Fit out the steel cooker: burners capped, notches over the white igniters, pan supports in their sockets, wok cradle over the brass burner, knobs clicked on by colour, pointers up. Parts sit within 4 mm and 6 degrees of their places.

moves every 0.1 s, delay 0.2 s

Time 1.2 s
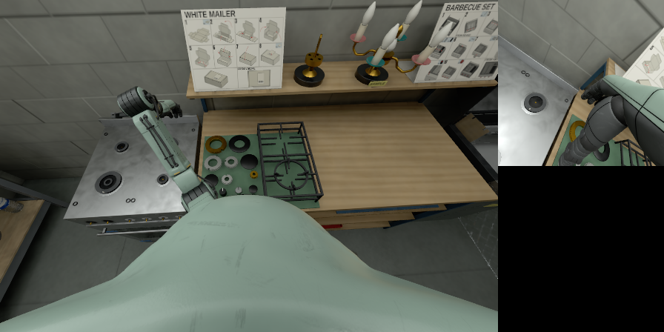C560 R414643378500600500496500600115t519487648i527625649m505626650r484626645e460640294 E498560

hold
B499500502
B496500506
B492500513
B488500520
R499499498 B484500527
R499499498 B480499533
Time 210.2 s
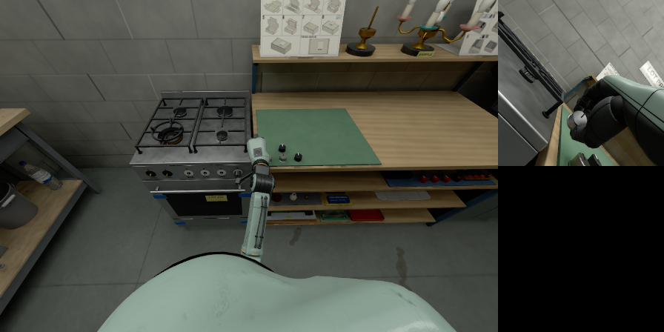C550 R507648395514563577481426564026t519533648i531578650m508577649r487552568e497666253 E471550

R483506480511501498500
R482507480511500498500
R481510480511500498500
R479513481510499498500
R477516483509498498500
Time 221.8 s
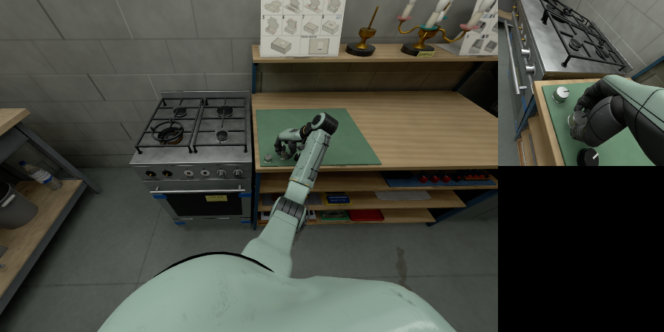C550 R542653395500600500434500575026t520534649i531580650m508578649r487549572e530632307 E471550

Rr500501497
hold
R500499500
R500497499504502498500r499501499
R499495499508504498500
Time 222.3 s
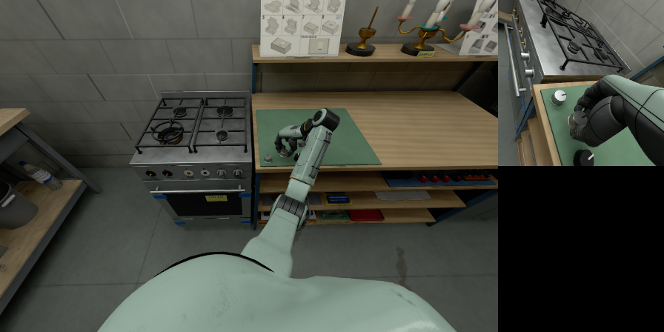C550 R542651395500600500434500575026t520534649i531580650m508578649r487550568e530631307 E471550

R494495501512506499500t502516495
R487496504514508499500t502515496
R481498507514510501500t502516495i499490497
R477499509514510503500t502518495i499489497m500492497
R475499509514510505500t502521494i498488497
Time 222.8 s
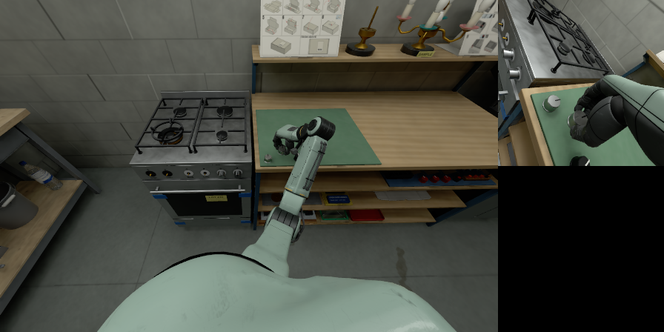C550 R537648397503598522444484581026t520534648i531580650m508579649r486551567e524642298 E471550

R475499508514511506500i498488496m500491496
R475500506513511507500
R476500505513510508500m500491497
R477500503513510508500
R479500501513511508500
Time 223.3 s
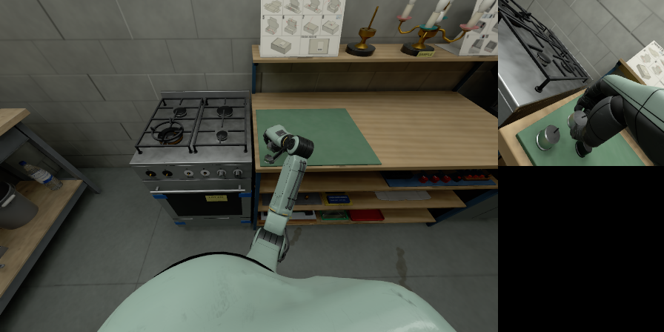C550 R522647403498588547467455583026t520534648i531580650m508578649r486551567e513654285 E471550

R480500499513510508500
R481501496512510508500
R483501493512510507500
R484501491512509506500
R484502489512508506500
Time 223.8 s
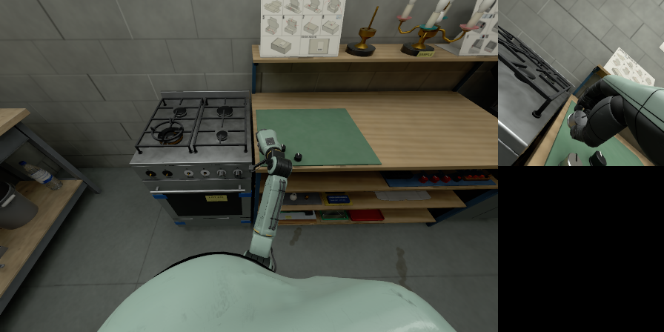C550 R513647402497576565489435576026t520534648i531580650m508578649r486551567e503662269 E471550

R485502486513507505500
R486502483513506503500
R485503481512505501500
R482503480512504499500
R480505479511502497500
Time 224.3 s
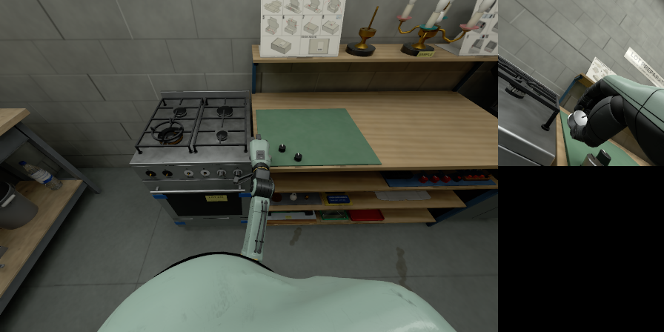C550 R505647394501559581503419559026t520534648i531580650m508578649r486551567e496667250 E471550

R476508477511500495500
R474510478510499493500
R474511482508498493500
R476510486506497493500
R478511488505497493500
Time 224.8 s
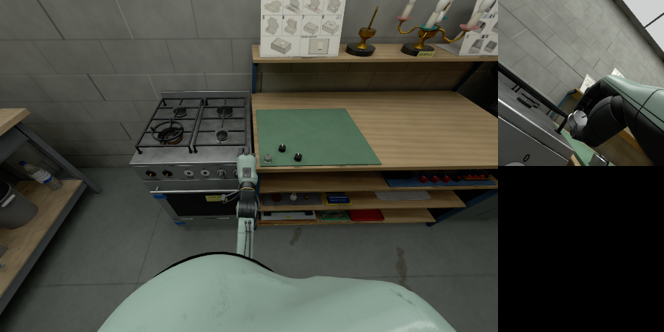C550 R493651383506542591495410542026t520534648i531580650m508578649r486551567e494668234 E471550

R475513488505496493500
R466519485505493490500t501517495i498490497m500493497
R458525484505492487500i498490498m500494498
R455529485506491486500t501519494i498489497m500493497
R455530487506491486500t502521494i498488497m500492497
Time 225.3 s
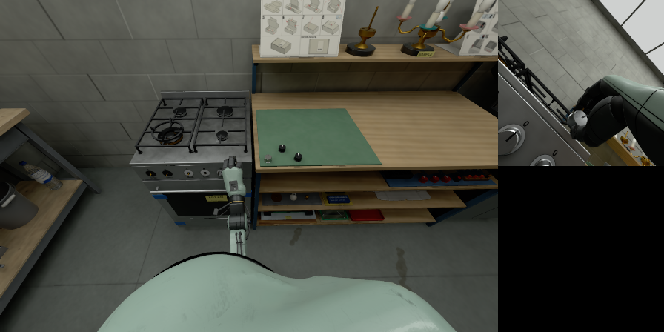C550 R474661374504530595472409530026t520534648i531580650m508578649r486551567e495667226 E471550

R456532488506491487500m500491497
R457533490506491487500
R458533492508492487500
R462531495510494487500
R470526499511496489500
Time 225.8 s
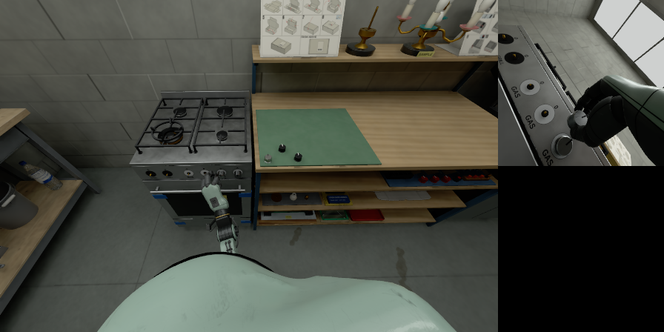C550 R451677368496516599446416511026t520534648i530580650m508578649r486551567e496667229 E471550

R479518502511498491500
R489511504510500493500
R496505505507501496500
R500501503503500498500t501518495i499489497m499493497
Rt501514496i499490497m500494498
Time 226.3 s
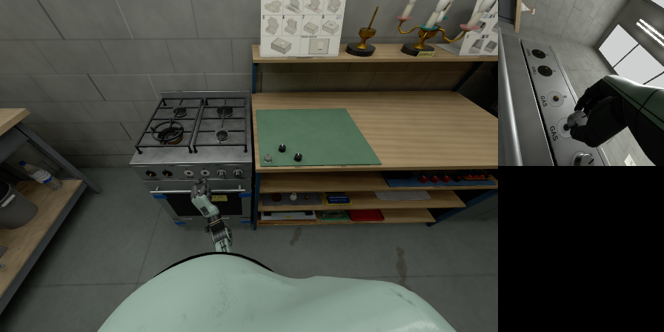C550 R443684369496499600436423497026t520534648i530580650m508578649r486551567e493668240 E471550

hold
hold
R500499509t501515496i498491498
R500497517
R500497518t501516496
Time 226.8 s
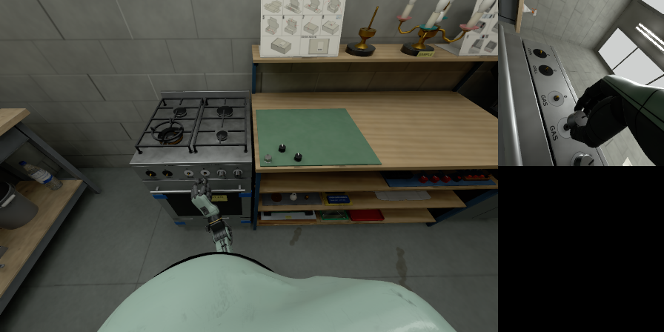C550 R443684371496499600435424496026t520534648i531580650m509578649r486551567e493668241 E471550

R500499515t501515496
R499499512
R499499510
R500500509
R500500508
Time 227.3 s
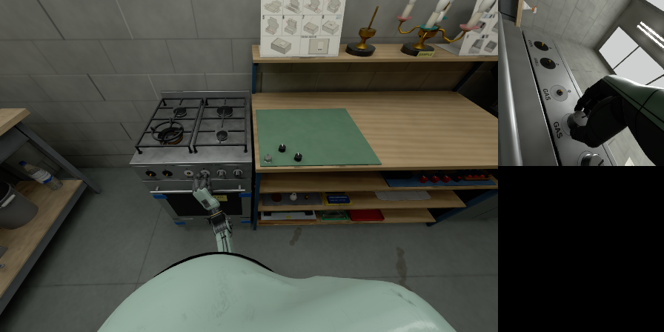C550 R443683379496499600435424496026t520534648i531580650m509578649r486551567e491667249 E471550

R500500504
Rt501516496
R500500503t501518495i499489497m499493497
Rt502521494i499488497m499492497
R500500503t503526492i498485496m499489496
R500500506500501499500t504538485i497479493m499484493
R500500510t505540484m500483493
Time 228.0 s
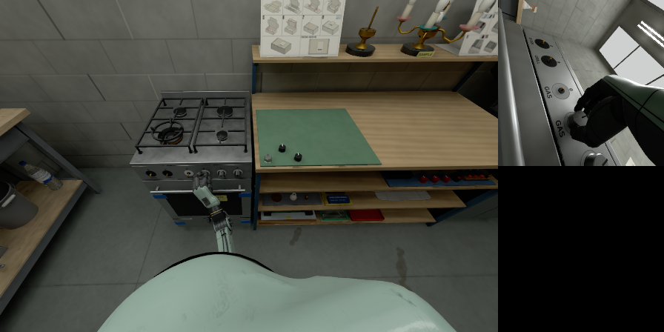C550 R443683380496499600435424496026t520534648i531579650m508578649r486551567e490667251 E471550

R500499514500500499500t505540483i497478492m500482492
R500499517t505541483i497479493
hold
R500499516
hold
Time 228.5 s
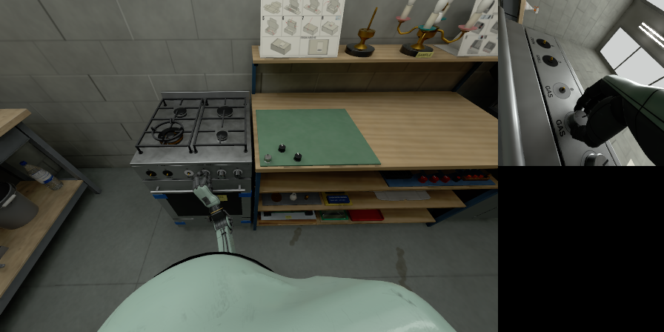C550 R443683382495499600434425496024t520535648i532579650m508578648r486551567e490667253 E471550

hold
R500499510
R500499504
R501499500
R501499496
R500499496
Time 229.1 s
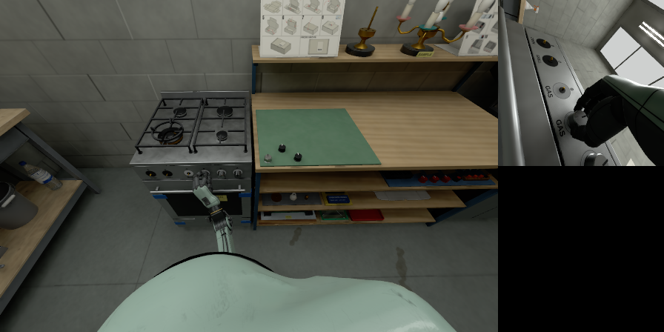C550 R443683380496499600434425497024t520535648i532579650m508578649r486551567e491667250 E471550

R500499496
hold
hold
Rt502522493i498489497m499490496
R499500497t500501500i500500501m500499500
Rt500499500i500501500m500501500
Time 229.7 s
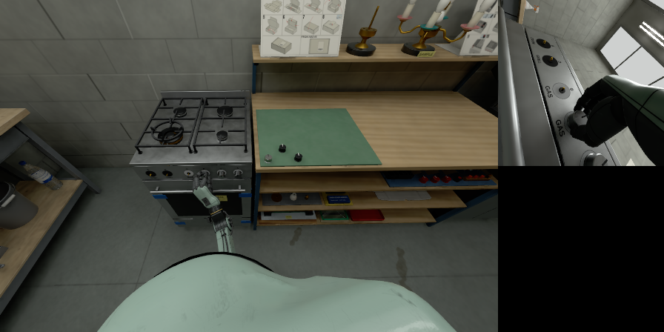C550 R443683380496499600434425497025t520535648i532579650m508578649r486551567e491667249 E471550

hold
R500500498t500501499i500501499m500501499
R500500497t500500499m500501500
R500500487t500496500i500505500m500505500r500500501
R500500477t500491500i499509500m500508500r500498506
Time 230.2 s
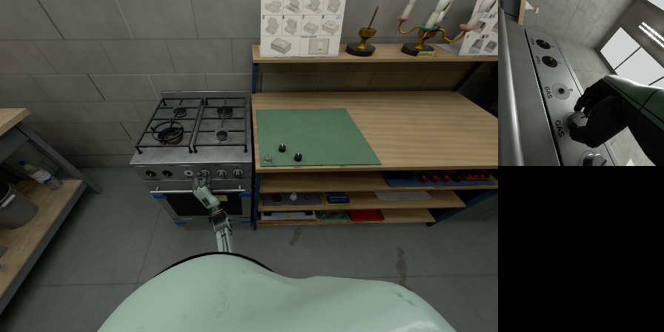C550 R443683379496499600434425496030t520532648i532582650m508580649r486551567e491667249 E471550

R500498481496501499500i499506500m500507500r501499506
R501496491492502497500t500496500i499501500m500503501r501499507
R503494496490503497500r500499506
R507492496489503499500t500501500r500499505
R511487496489504501500r500499503
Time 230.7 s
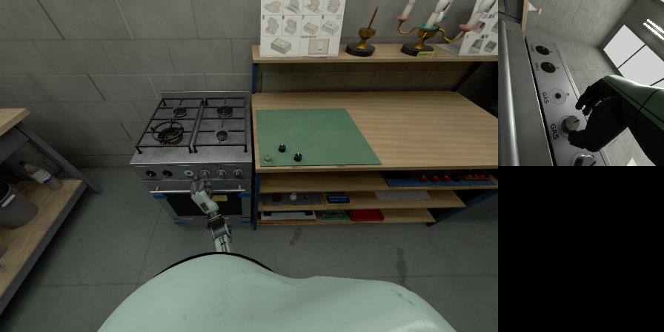C550 R444682372499509600432427506045t520524648i531588650m508588650r487549576e494668237 E471550

R515482497489505502500
R518476500490505504500
R521472503491506506500
R523471507491507505500
R524471511491507504500
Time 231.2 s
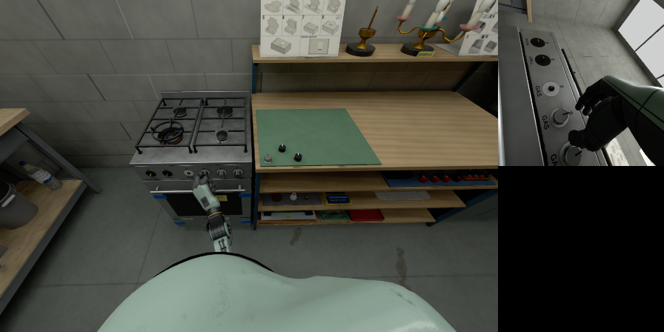C550 R452673371505528596436427525044t520525648i531587650m508587650r487548579e497667228 E471550

R525473514492508502500
R526477515492508500500
R526481514491507499500
R526483514491507499500
R527486513490506499500
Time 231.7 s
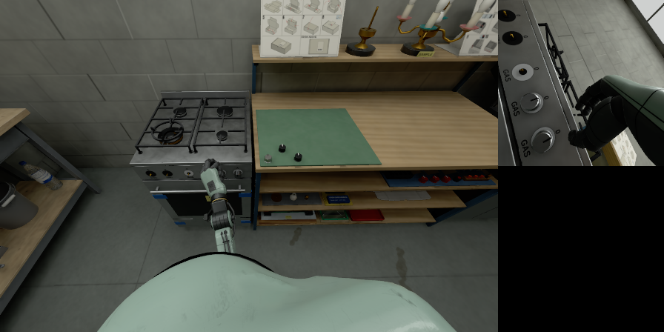C550 R465660377517544588444430545044t520525648i531587650m508587650r487548579e495667232 E471550

R527488512490506499500
R526491510489505499500
R526492509488504499500
R527493509488502499500
R526494509488501499500
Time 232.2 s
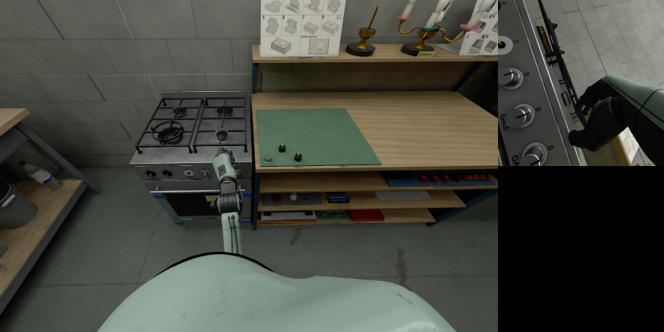C550 R480655383526560576449442563044t520525648i531587650m508587650r487548579e493667244 E471550

R526495508488500500500
R526495507488498500500
R526495507487496500500
R527495507486495501500
R529495507486494501500
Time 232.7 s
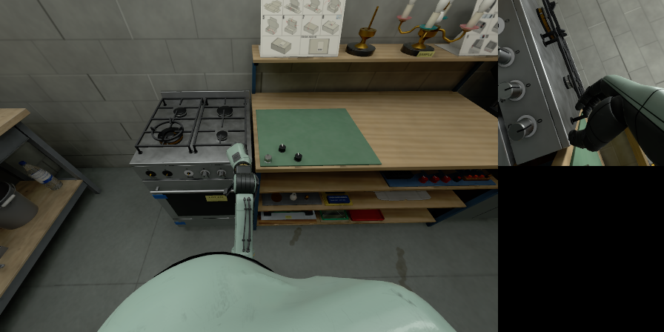C550 R494652387526575560447459574044t520525648i531587650m508587650r487548579e496665261 E471550

R530495508486492501500
R531494508486490502500
R531494507486489502500
R530495507486489502500
R528496507485489503500
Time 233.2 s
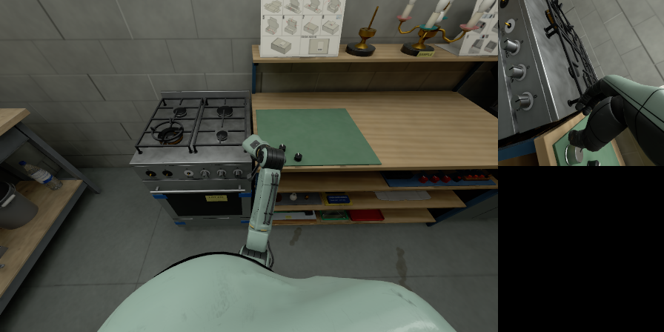C550 R511650391515590540435479573044t520525648i531587650m508587650r487548579e508656283 E471550

R523496506485489503500
R519498506485489503500
R514500505485491503500
R508500505485492503500
R503501503487493503500
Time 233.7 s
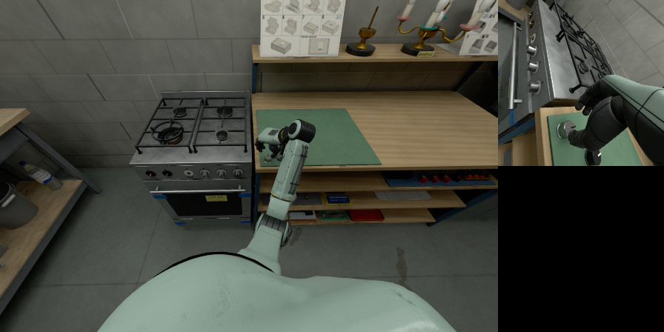C550 R522649393504598518422492562044t520525648i531587650m508587650r487548579e521640302 E471550

R500501502491495502500
R499501501495498501500
hold
hold
R500507501501500499500
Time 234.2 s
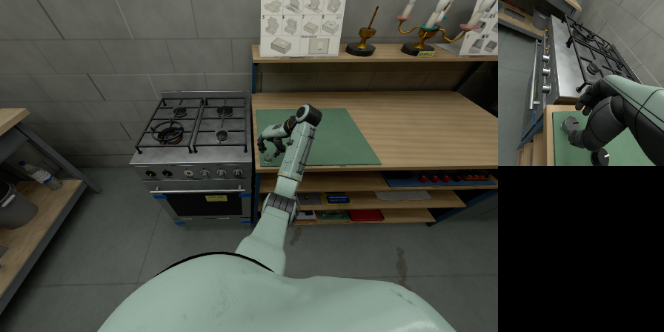C550 R523650393500600500417500555044t520525648i531587650m508587650r487548579e523632310 E471550

R500515502
R499519501
R499518500t500501500i500498500m500498500
R500515500t500505500i500495500m500494500
R500510500t500508500i500492500m500491500
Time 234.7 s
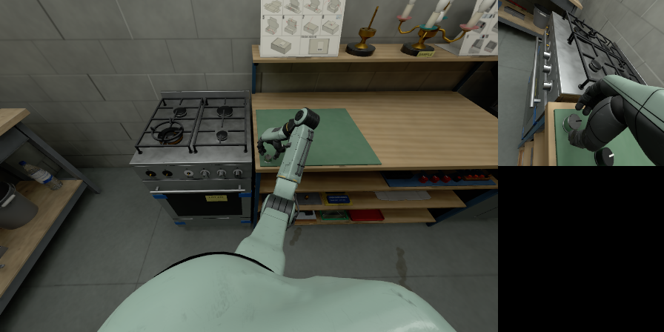C550 R523656394500600500417500555044t520525648i531587650m508587650r487548579e522634308 E471550

Rt500510500i500490500m500490500
R500501500t500510500i500489500m500494500
Rt500499500i500499500m500499500
Rt501508497i499497498m500496497r500500499
Rt503518495i498493497m500492496r500500496
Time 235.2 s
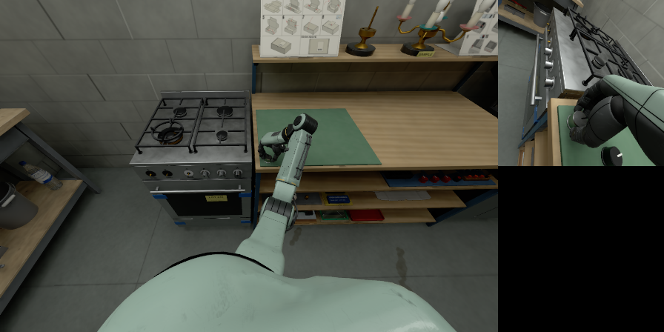C550 R523660394500600501417500555028t519531649i531578651m508578651r487548579e522635307 E471550

R500499500t503523493i498490497m499490496
R500491500r500500496
R500483500t503522494i499488497m500489497r500500497
R500479500t502521494m500489496r500500497
R500480500r500501497
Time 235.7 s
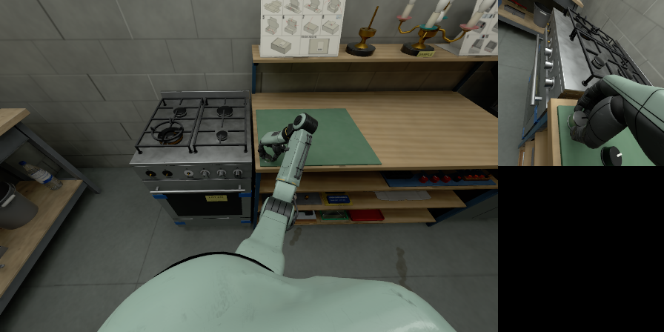C550 R523658394500600501417500555026t520533648i531579650m507577650r487548574e522634308 E471550

R499488500
Rr500501497
hold
Rt503522494r500501497
R500499500500500499500
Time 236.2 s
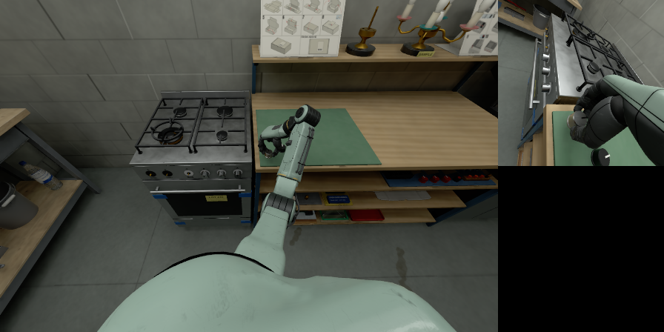C550 R523651394500600501417500555026t519533648i532578650m508577650r487550570e523632309 E471550

R500499500502502497500
R500500499505506495500r500501499
R498501498508509494500
R496500498510511493500
R495498497510513494500
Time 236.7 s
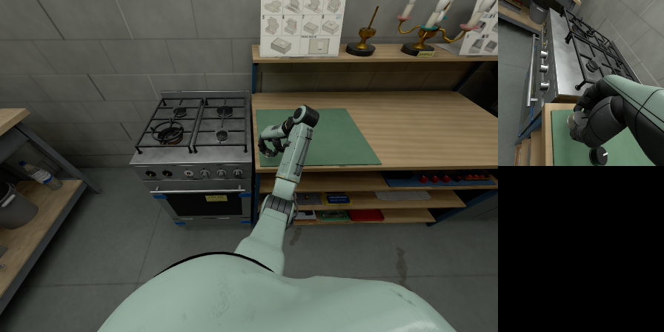C550 R524651394506600505420501561026t520533648i532578650m508577650r486551567e520637306 E471550

R493498496510514495500
R491498496510515496500
R489497495509515498500
R488496494509515500500
R487497494510515502500
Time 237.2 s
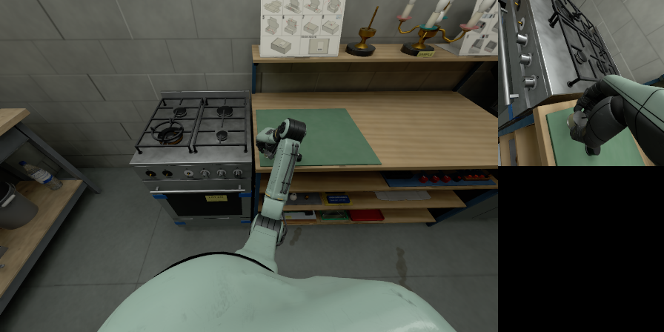C550 R520650392519596522441494581026t520533648i532578650m508577650r486551567e511649294 E471550

R486498495510515503500
R485498495509515505500i497487496m500490496
R483498496509514506500
R483499496510513507500
R483499497510512509500
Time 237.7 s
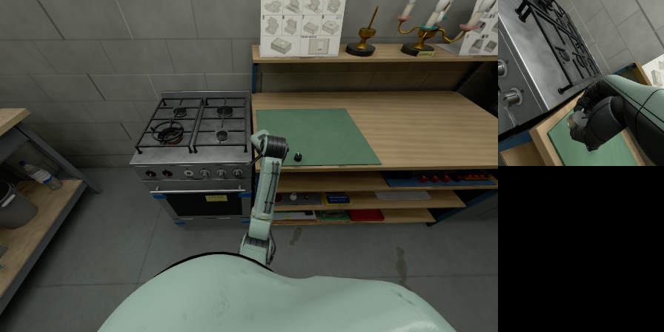C550 R512648390520592533467475591026t520533648i531578650m508577650r486551567e503657281 E471550

R482500498510511510500
R481501499510510510500
R480502499511509511500
R478502499511508512500
R477502499511506513500
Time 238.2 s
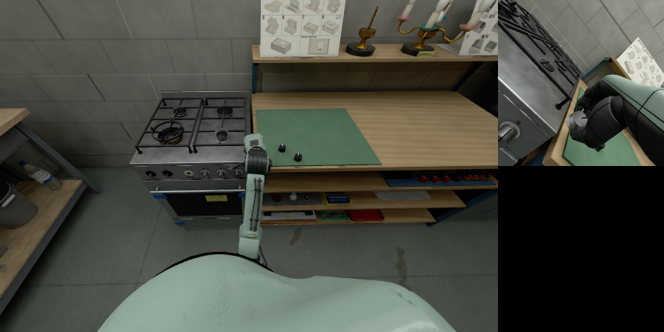C550 R503648390512588545491455589026t520533648i531578650m508577650r486551567e497663268 E471550

R476503499512504513500
R474504498512503513500
R471505497512500513500
R470505496512498511500
R470506494512496509500
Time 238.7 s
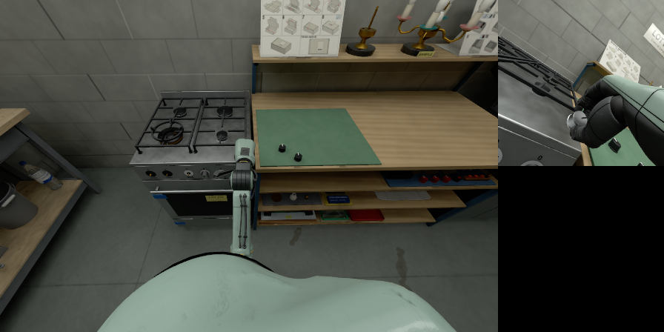C550 R488648390496578563512438577026t520533648i531578650m508577650r486551567e493666254 E471550

R469505492512494507500
R468506489512492503500
R467506486512491499500
R467508485512491495500
R468508484511491491500
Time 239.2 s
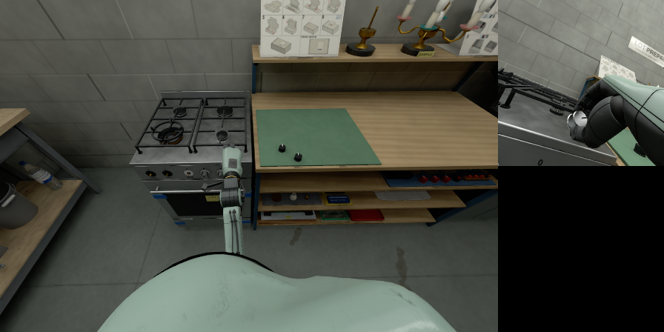C550 R470651386480561577513424563026t520533648i531578650m508577650r486551567e494668241 E471550

R471509485510492488500
R473509487509493486500
R475510489508495485500
R476512490507496484500
R476513490507496484500
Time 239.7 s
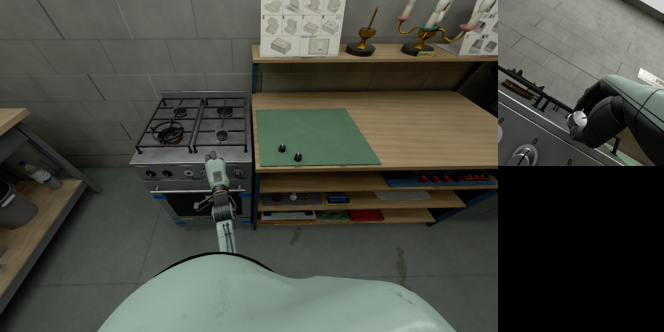C550 R455655378480549585487413547026t520533648i531578650m508577650r486551567e495668234 E471550

R476514491507496485500
R475516491507496484500
R475517492507496484500
R475519492506497484500
R475520492507497484500
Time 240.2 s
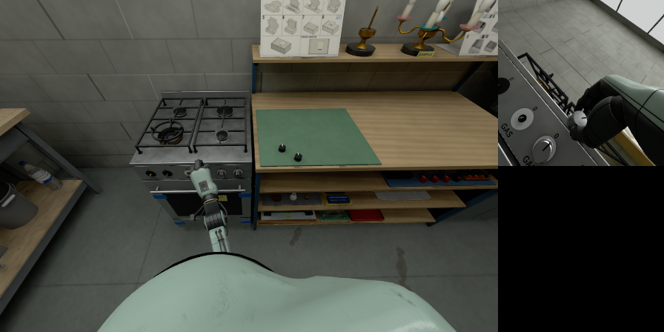C550 R443662373489541590458416534026t520533648i531578650m508577650r486551567e496667232 E471550

R475522493508498484500
R475523493508499484500
R475525494509499484500
R477526495511498485500
R481523497512498488500
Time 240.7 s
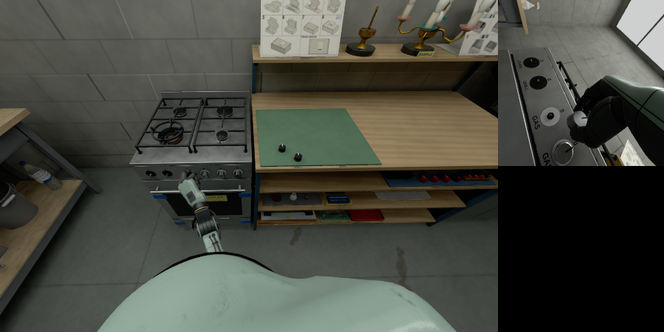C550 R430674370496530595433428520026t520533648i531578650m508577650r486551567e495668235 E471550

R485520499513499491500
R491514500513499494500
R495509500512498498500
R498504500509498500500
R500501501506498501500
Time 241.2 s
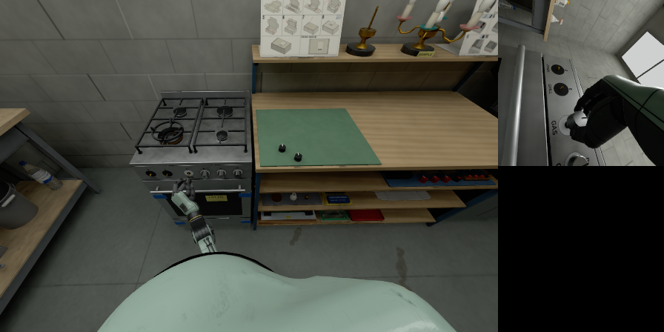C550 R423683369498506600421438503026t520533648i531578650m508577650r486551567e492667242 E471550

R501500501503499501500
hold
hold
R500498508
R500497516
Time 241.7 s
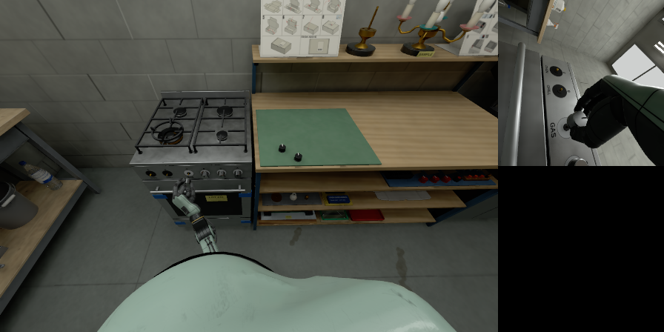C550 R422683369496498600422438496026t520533648i531578650m508577650r486551567e490667244 E471550

R499497518500500499500
R500499515
R500499512
R500499509
R500499509
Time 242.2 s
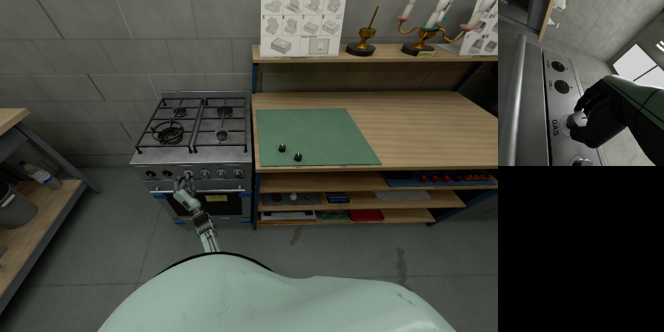C550 R422682377496498600421438496026t520533648i531578650m508577650r486551567e487667251 E471550

R500499508
R500499505
hold
hold
R500499507t504533488i498482494m499486494r500500501
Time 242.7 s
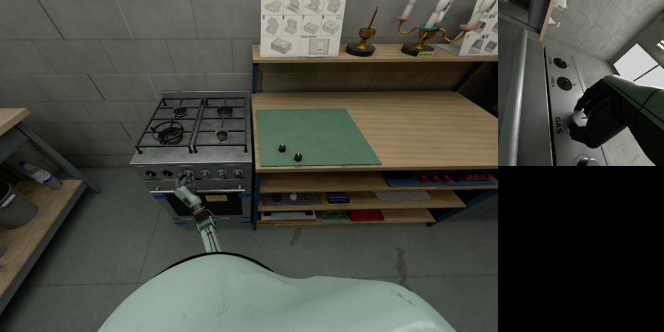C550 R422683380496498600421438496026t520533648i531578650m508576650r486551567e486666253 E471550

R500499511t505539484i497478492m499482492
R500499514t504540484i497479493m499481492
R500499517m499481491
hold
R500498516
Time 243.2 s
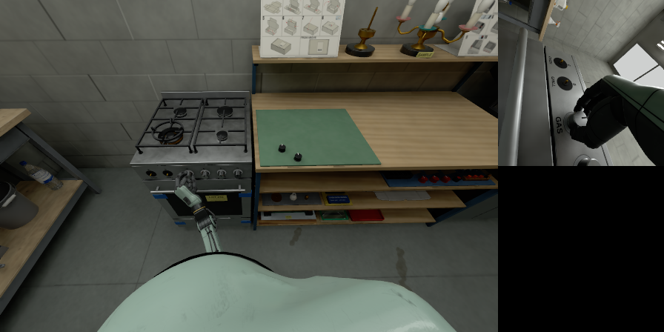C550 R422683381496498600421438496025t520533648i531578650m508576649r486551568e486666255 E471550

hold
hold
R501498510
R501498504
R501498499
R501498496
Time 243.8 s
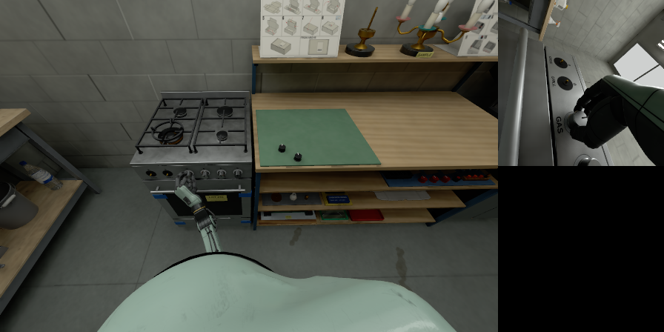C550 R422683380496499600422438496024t520534648i531578650m507576649r486551568e487666253 E471550

R501498496
hold
hold
Rt502521494i498489497m500490496
R500499497t500501500i500500501m500500501
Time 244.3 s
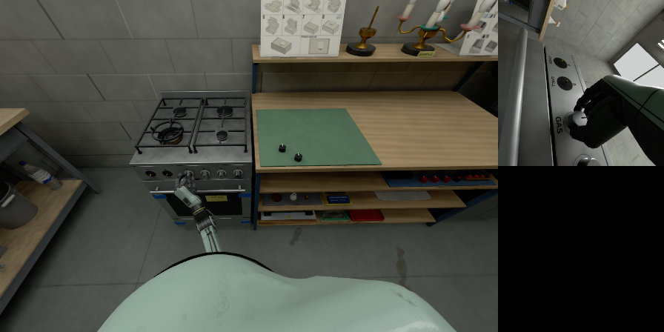C550 R422683379496499600422438496024t520534648i531578650m507576649r486551568e487666252 E471550

Rt500499500i500501500m500501500
R500499497
Rt500500499i500501499m500501499
R500500497
R500500487t500497500i500505500m500505500
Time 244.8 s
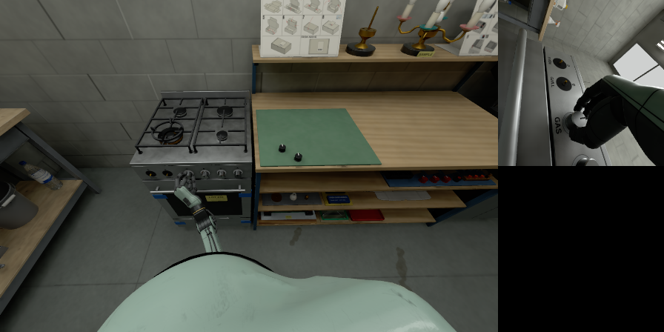C550 R422682379496498600422438496030t520530648i532580650m507577649r486551568e487666252 E471550

R501500478499500501500t499493500i499507500m500509500r500498505
R502499480497500506500r500497508
R505497489494500510500t500497500m501505500r500497508
R518493493493501510500r500499506
R532488494493503506500r500500504
